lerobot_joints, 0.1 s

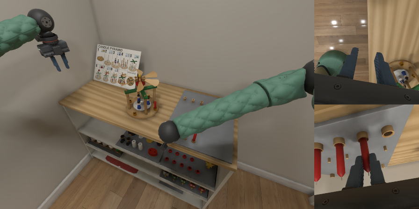R joints 94 20 -121 125 37 -91 130, 639 9 65, 69 -16 -71, 22 98 0, 12. L joints 86 76 -73 97 90 -102 -98, 715 630 321, 0 0 -100, 88 -47 0, 31. Torso joints 678. Base. Head 11 40. Camera 146 23 646, 75 15 -65, 19 -98 0
{"right_j1.pos": 94.4, "right_j2.pos": 19.6, "right_j3.pos": -121.2, "right_j4.pos": 125.4, "right_j5.pos": 37.4, "right_j6.pos": -90.8, "right_j7.pos": 130.0, "right_grip.pos": 11, "left_j1.pos": 86.1, "left_j2.pos": 76.1, "left_j3.pos": -73.4, "left_j4.pos": 96.6, "left_j5.pos": 90.3, "left_j6.pos": -102.4, "left_j7.pos": -97.6, "left_grip.pos": 29, "t1.pos": 677.6, "forward.pos": 0.0, "left.pos": 0.0, "turn_left.pos": 0.0, "pan.pos": 11.2, "tilt.pos": 39.8}

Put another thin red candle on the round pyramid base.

{"right_j1.pos": 94.8, "right_j2.pos": 19.8, "right_j3.pos": -120.6, "right_j4.pos": 125.7, "right_j5.pos": 38.0, "right_j6.pos": -91.0, "right_j7.pos": 129.7, "right_grip.pos": 0, "left_j1.pos": 86.1, "left_j2.pos": 76.1, "left_j3.pos": -73.4, "left_j4.pos": 96.6, "left_j5.pos": 90.3, "left_j6.pos": -102.4, "left_j7.pos": -97.6, "left_grip.pos": 29, "t1.pos": 677.7, "forward.pos": 0.0, "left.pos": 0.1, "turn_left.pos": 0.0, "pan.pos": 11.2, "tilt.pos": 39.8}
